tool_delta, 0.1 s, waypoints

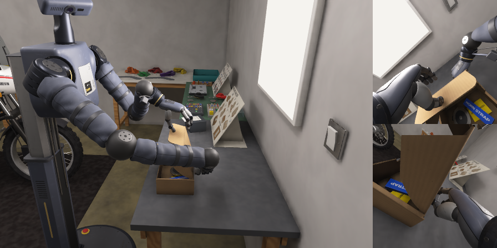R 71 631 960, 0 98 17, -1 -17 98, 0, tips 33 78 94, 29 110 121, 5 40 64, -10 37 59, -22 37 55. L -17 431 1035, 28 96 -3, -95 28 12, 48, tips 15 -16 124, 21 -79 125, 4 -79 125, -12 -80 121, -28 -82 109. Base. Camera 1487, 1 37 93, 100 -2 0

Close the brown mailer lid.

R504500500500500500500t500500500i500500500m500500501r500500500l500500501 L505546518499500500503t500503501i500501500m500500500r500500500l500500500 B500500500
